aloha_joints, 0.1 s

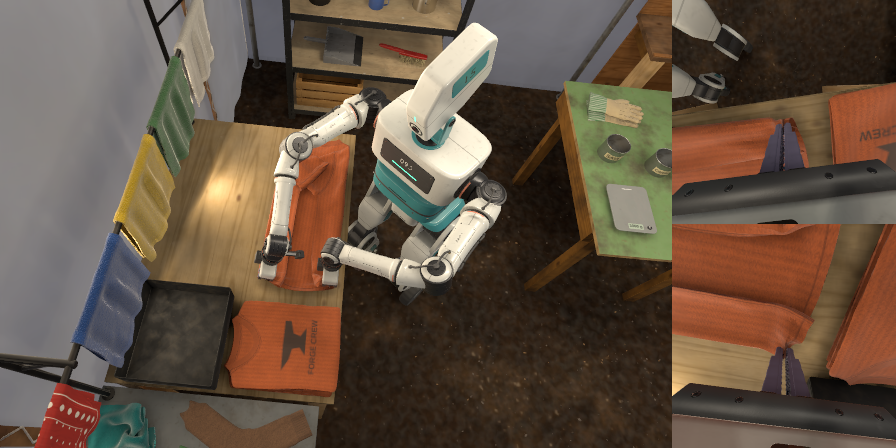R joints 95 8 -119 53 -83 72 -86, 631 -145 849, 16 -20 -97, 75 66 -1, 7. L joints 93 13 -106 83 -85 75 -161, 480 32 848, -1 0 -100, 76 65 0, 3. Torso joints 348. Base. Camera 889 367 2304, -35 -29 -89, -72 70 6
[1.621, 0.234, -1.852, 1.447, -1.481, 1.312, -2.806, 0.02, 1.661, 0.133, -2.082, 0.927, -1.457, 1.254, -1.498, 0.05, 0.348, 0.000, 0.000, 0.000]

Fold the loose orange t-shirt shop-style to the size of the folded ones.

[1.657, 0.228, -1.831, 1.471, -1.456, 1.352, -2.780, 0.00, 1.711, 0.174, -2.074, 1.003, -1.451, 1.280, -1.479, 0.06, 0.348, 0.000, 0.000, 0.000]
